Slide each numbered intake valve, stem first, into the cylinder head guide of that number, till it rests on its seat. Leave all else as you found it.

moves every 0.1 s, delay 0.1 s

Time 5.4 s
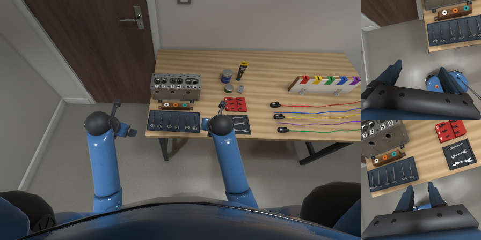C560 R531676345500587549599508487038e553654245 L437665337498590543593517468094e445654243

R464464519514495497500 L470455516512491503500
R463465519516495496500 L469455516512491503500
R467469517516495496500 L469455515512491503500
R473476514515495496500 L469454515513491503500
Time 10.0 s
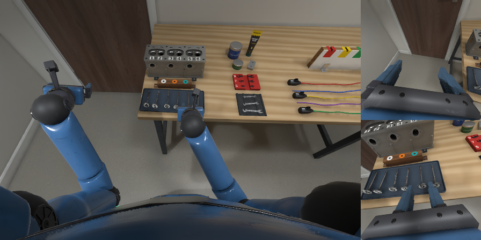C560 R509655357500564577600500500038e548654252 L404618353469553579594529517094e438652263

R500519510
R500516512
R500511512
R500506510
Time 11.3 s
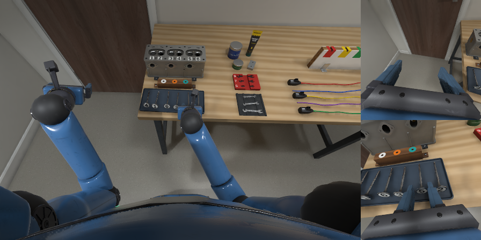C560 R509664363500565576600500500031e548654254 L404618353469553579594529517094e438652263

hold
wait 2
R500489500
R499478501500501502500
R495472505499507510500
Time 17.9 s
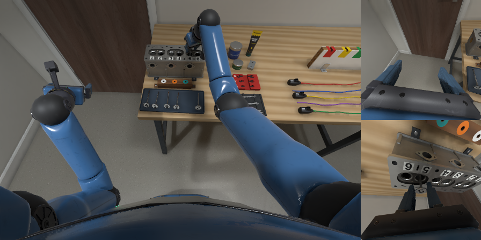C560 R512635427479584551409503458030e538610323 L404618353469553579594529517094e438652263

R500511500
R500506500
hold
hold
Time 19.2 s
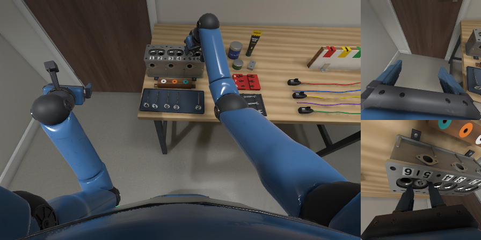C560 R512639427479584550409502458038e538611322 L404618353469553579594529517094e438652263

R501481490506487489500
R502481484508480484500
R502486479509476481500
R503492475510475479500
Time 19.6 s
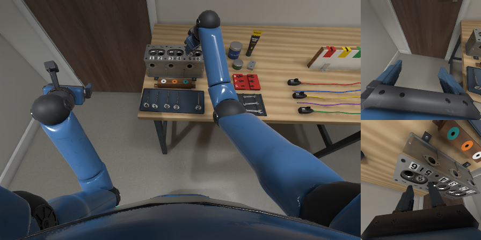C560 R513632422483583554424523440038e538614319 L404618353469553579594529517094e438652263

R503496471510474478500
R503500467509474477500
R504504465508475476500
R504507462507475476500
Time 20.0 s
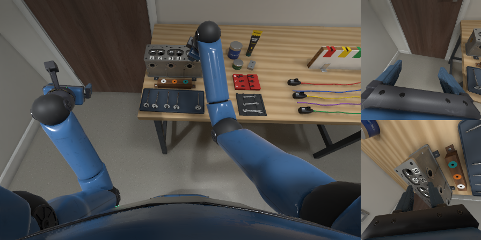C560 R514631408488579560465553423038e537626310 L404618353469553579594529517094e438652263

R504509460507475476500
R504512459507476475500
R504515459507476474500
R504516459506476474500
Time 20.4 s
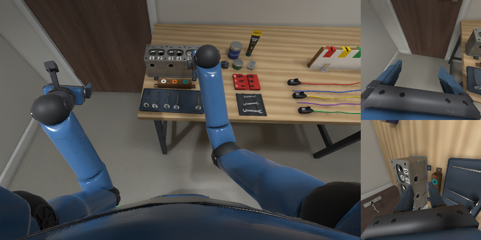C560 R516635391494576565517565426038e538638295 L404618353469553579594529517094e438652263

R504517459505477474500
R505519461505478474500
R504520463504478473500
R504520465504478472500
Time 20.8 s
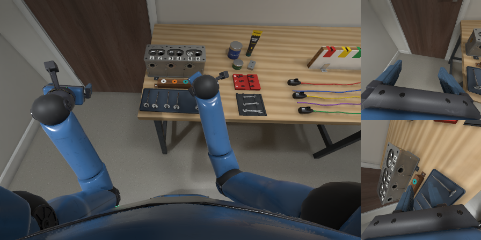C560 R518643373500571570564554446038e541648276 L404618353469553579594529517094e438652263

R504519469504478472500
R503519473503479472500
R502520476502480473500
R502519482501484477500
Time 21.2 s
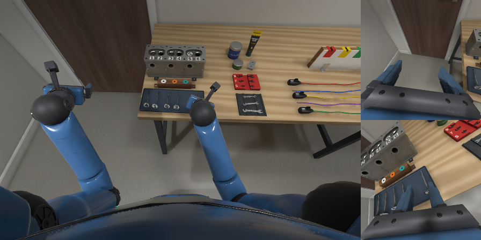C560 R519651360505567574595521475038e547653258 L404618353469553579594529517094e438652263

R501516488501488483500
R500510494501493491500
R500504498
hold
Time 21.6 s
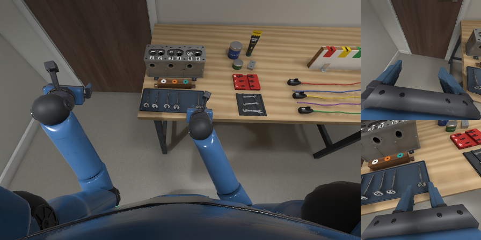C560 R520657355508564577599500490038e551654249 L404618353469553579594529517094e438652263

hold
R500506504
R501512509500498500500
R501514512
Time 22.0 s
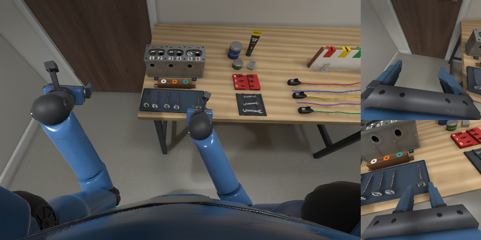C560 R520659357507564577600500490038e551654248 L404618353469553579594529517094e438652263

R502512513
R501508512
R500505510500499500500
hold
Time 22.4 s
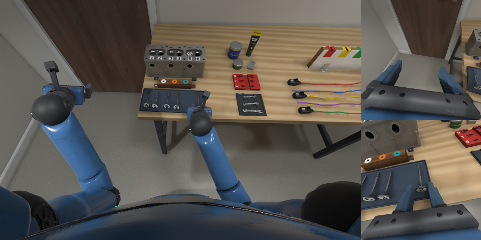C560 R520664362506564577600500492038e551654250 L404618353469553579594529517094e438652262

R501500501
hold
hold
R500500500500500500462
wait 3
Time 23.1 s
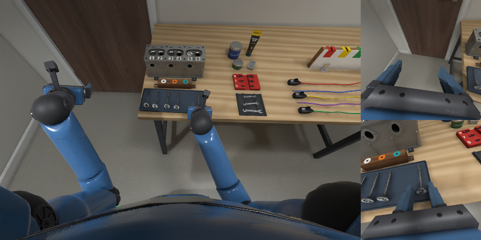C560 R520664363506564577600500492038e550654251 L404618353469553579594529517094e438652263

hold
hold
hold
hold
R500489500
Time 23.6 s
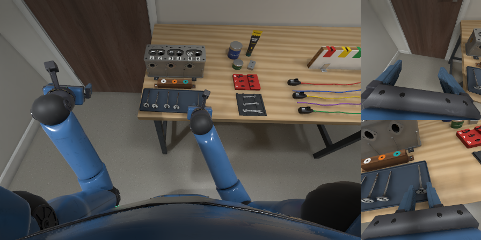C560 R520664363506564577600500492030e550654251 L404618353469553579594529517094e438652263

R499477500500501502500
R492469504499507510500
R485465508498513518500
R480465512497518524500
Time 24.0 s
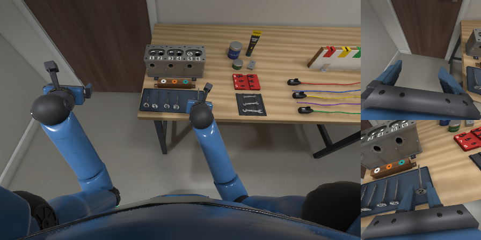C560 R518654364504565576598511485030e548654255 L404618353469553579594529517094e438652263

R477467516496520527500
R475469520496521527500
R474468523496522527500
R473468525495522527500
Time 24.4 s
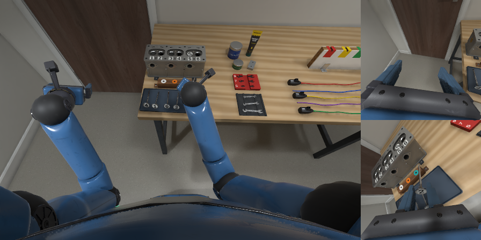C560 R508639372500570571577545455030e539649273 L404618353469553579594529517094e438652263

R472469528495522527500
R472470530495523527500
R473472532494524526500
R475474533494524525500
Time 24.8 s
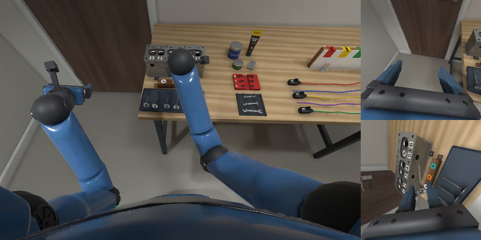C560 R496626385495575566534564431030e528638292 L404618353469553579594529517094e438652262

R477475534494524525500
R478478535493524525500
R480481536492525524500
R482485536492525523500
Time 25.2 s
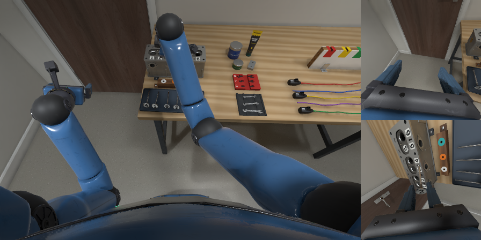C560 R486617398490578561488560421030e521622308 L404618353469553579594529517094e438652262

R485488535492525523500
R488492533492526523500
R490497531491526522500
R493502530491526522500
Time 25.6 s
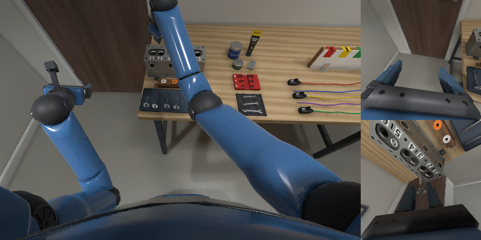C560 R479612414485582556440537429030e518604319 L404618353469553579594529517094e438652262

R496506528491526521500
R497511522492522517500
R497514516494515512500
R498510509497508506500
